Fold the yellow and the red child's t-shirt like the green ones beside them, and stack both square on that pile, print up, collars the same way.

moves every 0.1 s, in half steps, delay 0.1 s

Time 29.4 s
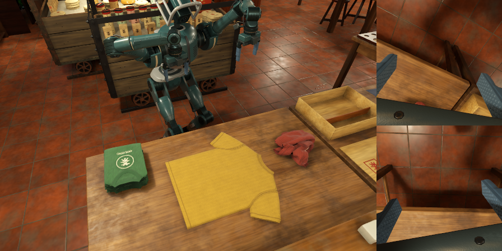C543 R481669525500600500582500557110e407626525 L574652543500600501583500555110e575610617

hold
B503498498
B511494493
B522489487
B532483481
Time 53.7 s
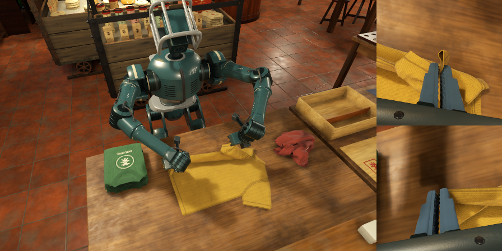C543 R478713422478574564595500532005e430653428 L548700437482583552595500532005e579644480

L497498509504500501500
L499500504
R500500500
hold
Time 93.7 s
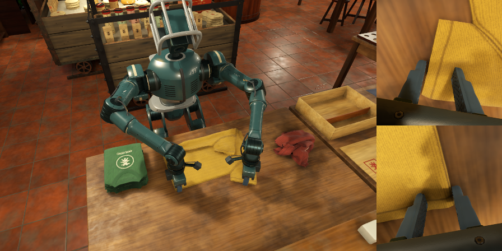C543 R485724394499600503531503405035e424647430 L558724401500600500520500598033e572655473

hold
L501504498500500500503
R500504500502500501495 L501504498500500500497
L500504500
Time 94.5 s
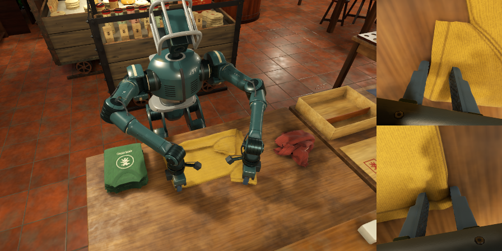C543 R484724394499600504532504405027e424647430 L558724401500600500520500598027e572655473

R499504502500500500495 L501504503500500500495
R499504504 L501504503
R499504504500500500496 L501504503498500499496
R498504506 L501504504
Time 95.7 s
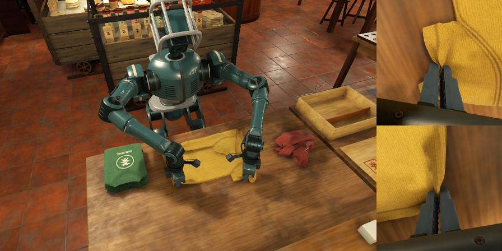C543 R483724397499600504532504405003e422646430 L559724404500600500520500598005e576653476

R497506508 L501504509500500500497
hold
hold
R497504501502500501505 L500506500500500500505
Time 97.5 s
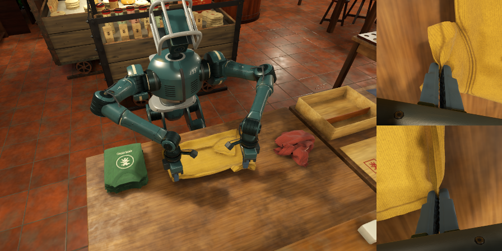C543 R482719400504599489532488406004e414639433 L557710411502600491497509600005e584641485

R494490511489500496500 L488472534492482499500e515464530
R494490513489502496500 L488476536492482497500
R495492515489502496500 L487478538494484500500
R495492515488500498500 L488482540493484502500
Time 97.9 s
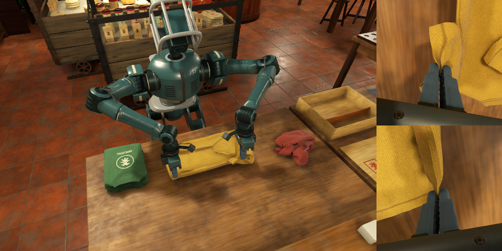C543 R481717403507598480530479407004e410636435 L554704419505599485485515598005e588634492

R495494515488500498500 L488486542493482502500
R495494515489500496500 L487488544494482500500
R494496517489500496500 L487490546494484500500
R494498517489500496500e482500504 L487494546494484500500
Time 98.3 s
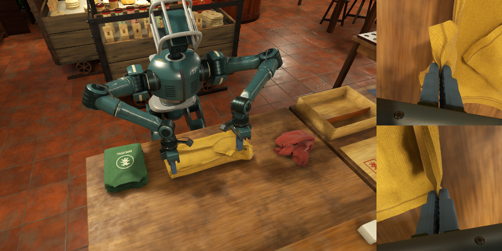C543 R480716407509595472530470409004e407634437 L552701429506598480472521594005e591630499

R495500515489500496500e480508502 L487498546493484502500
R495502515489500496500e482510502 L485502545493484502500
R495500515489500496500 L485508545493484502500
R495500515489500496500 L487508544493482502500
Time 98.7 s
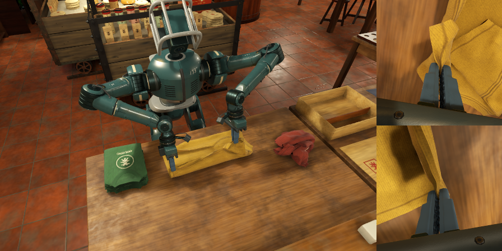C543 R479715410512592464529462412004e403635438 L548702439508597476461525589004e594627505

R493500515488500498500 L488508540493484502500e506486521
R496502513490500499500 L490510537493484502500
R496504513491500497500 L489514532493484502500
R496506511491500497500 L490516530493486502500
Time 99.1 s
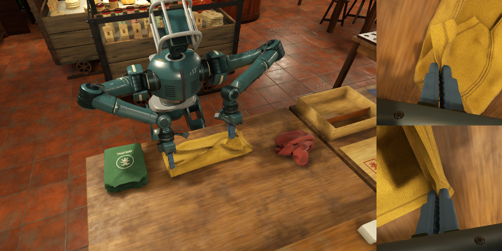C543 R478716413514589457528454416004e402635438 L546704447510595471450529581004e595625508

R497506509491500497500 L491518527493488502500
R497504508492500497500e491516497 L494518523495490503500
R498504506494500498500e487520496 L497514516495492503500
R497504503494500498500e491520497 L497510509496492501500
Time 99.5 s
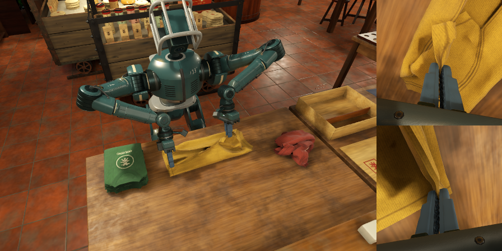C543 R477717415516586451527448419004e400638438 L544708452511594468443533575004e595626509

Re494512498 L498506506
hold
R500500500
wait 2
R500502500498500499500 L499504502499498502500
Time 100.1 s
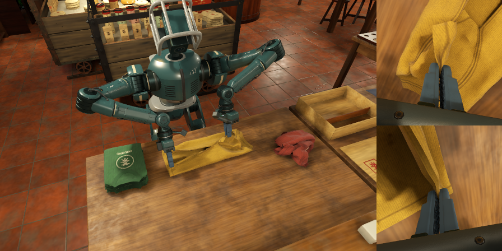C543 R477717416517585450527448419004e399640437 L544708453511594467442533575004e595626509

R499502502 L498508506497496501500
R499504502496500499500 L497512509495494503500
R499506502492500497500 L497516509493492502500
R499506504492500497500 L499520508493490502500
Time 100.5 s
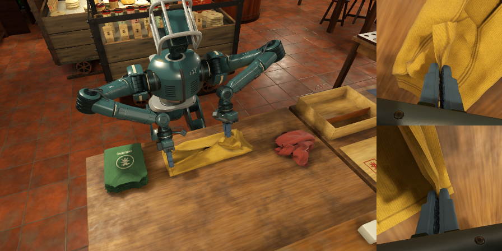C543 R477718416518583448527445421004e399641437 L544711454511593465438534571004e596627508

R499506504492500497500 L499522508495488503500
R499506502492500497500 L498522506495488503500e505524485
R499508502492500497500 L499522504495490503500e511530487
R499508502492502497500 L499520502495490503500
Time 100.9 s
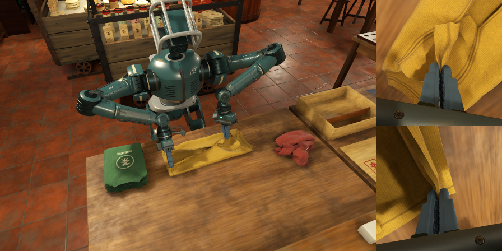C543 R477719417519580443525440424004e399642436 L543715456513592462432536564004e597631506

R499506502492500497500 L499518502495490503500
R499504502494500498500 L499516502495492503500
R498504499496500499500 L499514502
L500506500499498502500
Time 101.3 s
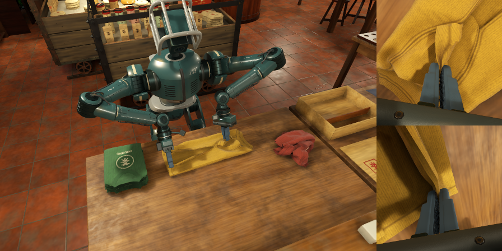C543 R477720417520577440524436427004e400644436 L543719456513591460428537559004e597634504

L500502500500498500500
hold
L500500500
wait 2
R499500504
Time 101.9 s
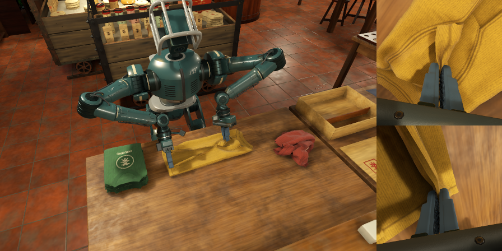C543 R477720417521577440524436427004e400644436 L543719456514591460428537559004e597634504

R498502506
R497502509
R496502511500500500490 L500502500500500500509
R496500511502500501500 L499502502
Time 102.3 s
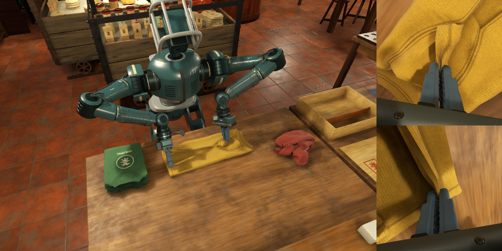C543 R476721419521577440524436427003e399644436 L543719456514591460428537559005e597634504

R497500509504500501510 L499500502502500501510
R497498508506500502507 L497500503504500501506
R498496506509500503509 L497498503506500502504
R499496504509500503500 L496498505508500503500
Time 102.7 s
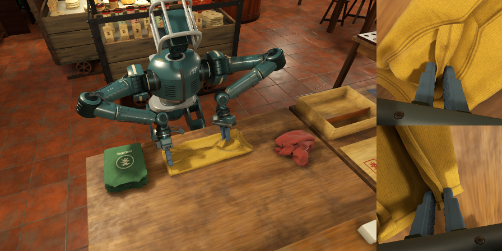C543 R475720420519581444526441424013e399643436 L543719457513592463427534560017e597634504

R501496504509500503511 L494498504506500502511
R500496506509500503500 L494500506506500502500
R499496508511500504503 L493500508508500503500
R496498511513500504500 L490498509509500503500
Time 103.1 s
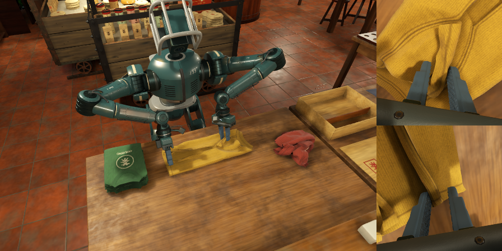C543 R475719422517585450527448419025e398642437 L541719459511594468427529561024e597634503

R496500513517500506500e503486505 L487498513511500504500
R494502519519500506500 L483500520513500504500
R492500523521500507500 L482502523515500505500
R492500525521500507500 L482502523515500505500
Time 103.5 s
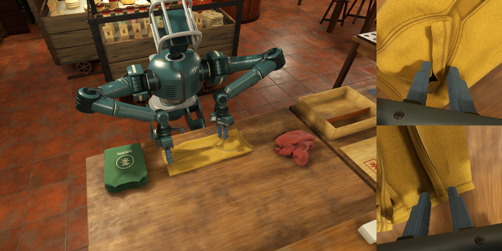C543 R474719426512592463529461413025e398639438 L538719463508597478426520564024e596633502

R492502523521500507500 L482502521513500504503e494494494
R494502519521498507500 L488500517513500506500
R495498515519496506506 L492498510513498506506
R496490511516488508500 L501492504511494504500
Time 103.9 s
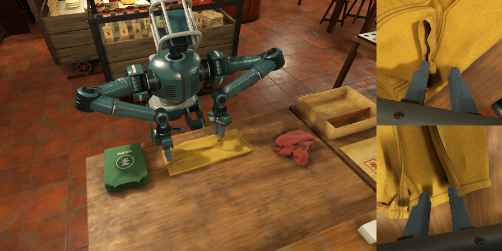C543 R472720430508597476532474409025e398639438 L535719466504599486425512565031e595633502

R497482508515482507510 L506484502509492503504
R500472506515480507500 L511472504507490504500
R499462508515480507504 L516462503508490503505
R499450508515480507500e501478509 L520452505508490503500
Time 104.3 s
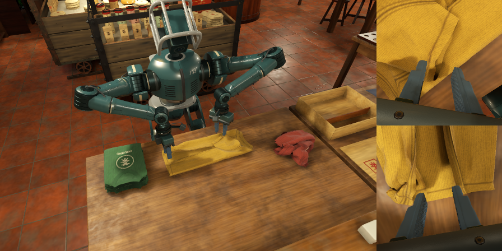C543 R472712432505599489548488413039e397637439 L538712466503600494420506560040e597632505

R500444506515480507504 L522446503508490503504
R503442505513480506500 L526442505508490503500
R501444503511482506500 L526446505508492503500
R499454502509486505500 L522456503506492502500
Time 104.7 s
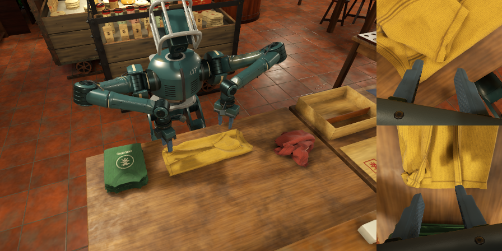C543 R472700432502600498560497420043e397633441 L543700467501600499416501554044e600630513

R502466501507490504500 L518466502504494501500e503492522
R502482501 L511482499e500492513
L503494499
hold
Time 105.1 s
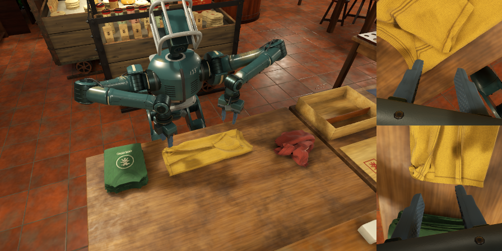C543 R472697432500600500562500422043e398632441 L545697467500600500415500552044e601629516

L500500500
hold
hold
R508504501500502500505 L504504495500506500505
R516508501500506500511 L508508488500512500511
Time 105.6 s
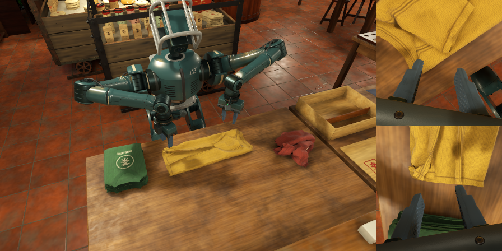C543 R473697432500600500561500421053e399632441 L546697466500600500416500555051e601629516

R527512503500510500500 L512514483500518500500
R532514505500512500508 L513516479500524500507
R534518505500514500500e539492490 L516518478500528500500
R536520506500514500507 L516520478500528500508
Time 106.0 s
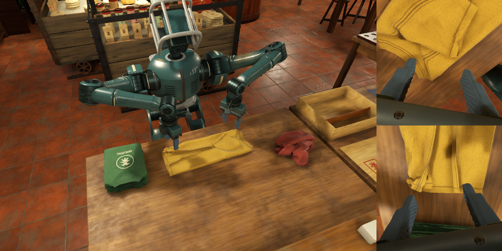C543 R480701433500600500553500415067e406631439 L549701462500600500428500569066e601632514

R534520505500514500500 L516522478500528500500
R530522504500514500507 L513522479500530500507
R528524503500516500500 L511522480500532500500
R525524502500516500508 L510524484500530500507
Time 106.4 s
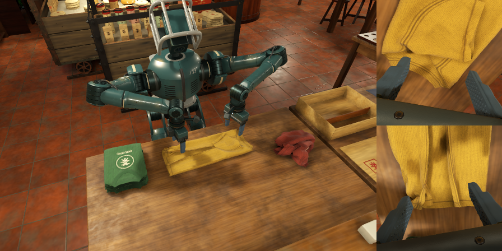C543 R486705434500600500545501411077e414631436 L551705458500600500443500582077e602636512

R520524503500514500500 L508524488500530500500
R515524501500514500505 L508524490500530500506e500508494
R510524501500514500500 L504524493498528499500
R506526502501512498500 L503524497498522499500
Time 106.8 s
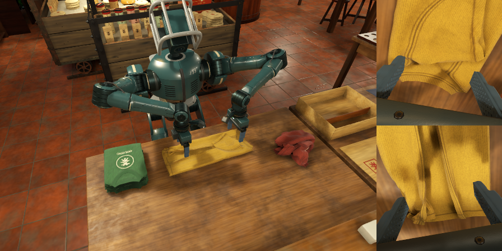C543 R490710435499600501535501406090e418633435 L553710456500600500463500593090e602638510

R502526501 L500526500500514500500
R500528500498502499500 L500528500
R500530500 L500526500
R500530500500500500500e510510495 L500528500
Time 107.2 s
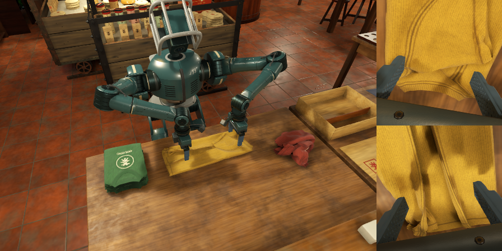C543 R490717435500600500532500405090e419635434 L553717456500600500469500595090e603641508

R500528500e508506496 L500528500
R501528498 L500526500
R500522500 L500518500
R498516499 L500514500
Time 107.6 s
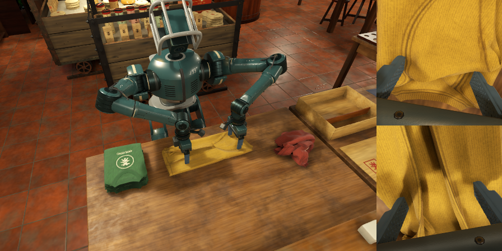C543 R490722435500600501532501405090e421637433 L553721456500600500469500595090e603643507

R500508500 L500508500
hold
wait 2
R500504500 L500502500
R500506500 L500504500
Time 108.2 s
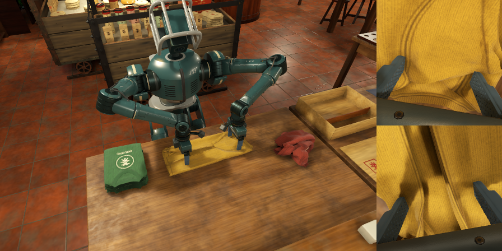C543 R490723435500600501532501405090e421638432 L553722456500600500469500595090e603643507

hold
hold
hold
R501506498 L500504500
R501508498 L500506500
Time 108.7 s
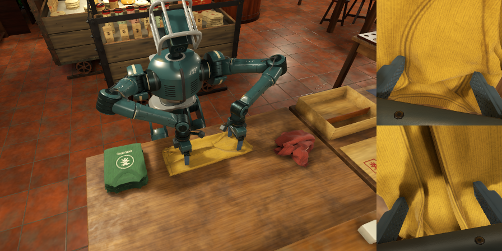C543 R490723435500600501532501405090e421638432 L553723456500600500469500595090e603644507

R500508500
hold
hold
L501506498
L501508498
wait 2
R500508494500496500500 L499506502500496500500
R503508486500492500500 L497506503500492500500
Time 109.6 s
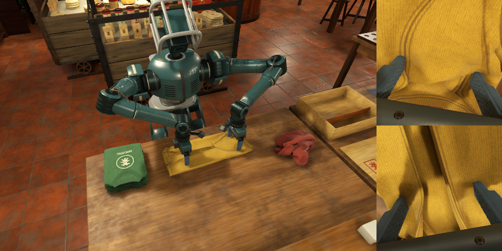C543 R490723435500600501532501405090e421638432 L553723456500600500469500595090e603644506

R503506478498490499500 L494506506500488500500
R504506476498486499500 L493506508500484500500
R505506472498484499500 L490506509500482500500
R506506468497482501500 L490506511500482500500
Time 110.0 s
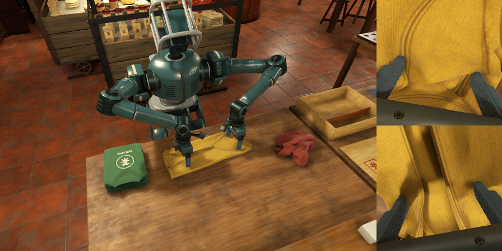C543 R491723431500600501540501408090e422640432 L552723457500600500460500591090e603644507

R508506469497480501500 L488506511500482500500
R508506469500480500500 L488506511500480500500
R508506469500480500500 L489506509500480500500e494492494
R508506469498482499500 L487506508500480500500
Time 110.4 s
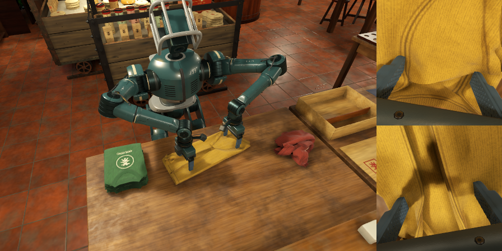C543 R493724425499600501552501415090e423642431 L549723459500600500448500585090e602643506

R510506472498480499500 L486506510500480500500
R511506472498480499500 L487506508500482500500
R513506473500482500500 L485506508501482498500
R513506473500482500500 L483506507501480498500
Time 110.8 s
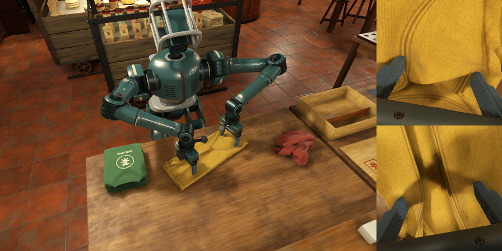C543 R495724419499600501564501423090e426644430 L546723461500600500436500577090e601642505

R513506473498480499500 L483506507500480500500
R513504473498480499500 L484506505500482500500
R513506473500480500500 L482506504500482500500
R515506475500482500500 L482506504500480500500
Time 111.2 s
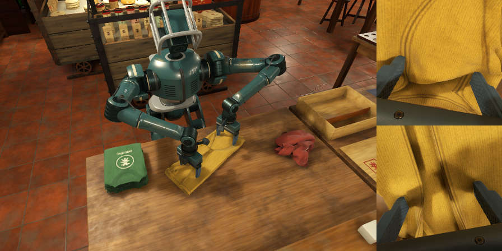C543 R498724413499600501574501433090e429646429 L543723462500600500426500568090e600641503

R515504475498482499500 L482506504500480500500
R517506476499480497500 L482506504500480500500
R517506476501480498500 L480506504500482500500
R516506478500480500500 L480506502500482500500
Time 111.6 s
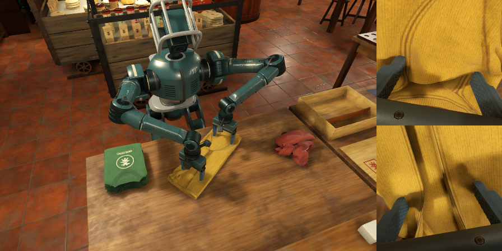C543 R501724409500600501583501444090e433648429 L539723463500600500417500556090e598640500

R518506479498482499500 L478506501500480500500
R518504479498482499500 L478506501501480498500
R518506479500480500500 L478506501501480498500e481490481
R519506481500480500500 L479506499500480500500
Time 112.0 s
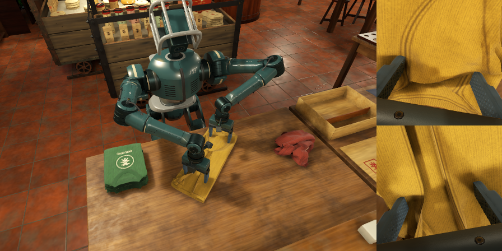C543 R505724404499600500589501455090e438651429 L535723463500600500410500545090e595639497

R518504483499480497500 L479506499500482500500
R518506483499480497500 L477506499500482500500
R518506483500480500500 L475506498500480500500
R520506486500482500500 L477506499500480500500
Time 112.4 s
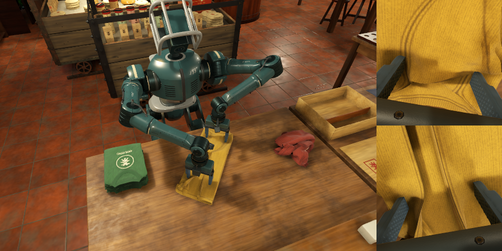C543 R508724401499600500595501468090e442653430 L530723463500600500405500532090e591638493

R519506487501482498500 L477506499500480500500
R518506489501480498500 L475506500500480500500
R518506491498480499500 L475506500501482498500
R519506494498480499500 L475506500503482499500
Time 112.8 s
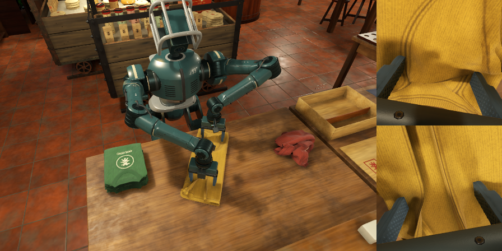C543 R513724398499600500599501483090e447655430 L524723463500600499401500517090e587637490

R519506494500480500500 L474506502502480501500
R520506496501480498500 L472506501500480500500
R520506498501482498500 L472506501500482500500
R520506498501482498500 L473506499500482500500
